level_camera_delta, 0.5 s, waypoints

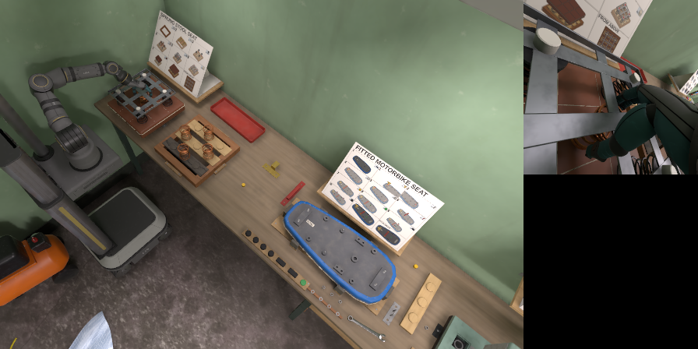R -546 1375 1270, 1 100 -5, 100 -1 4, 63, tips 12 2 105, 18 78 105, 3 78 106. Base. Camera 1515, 6 86 50, 100 -7 0

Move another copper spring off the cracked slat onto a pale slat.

R502463498500500500502t500499500i500501500m500500500 B500500500
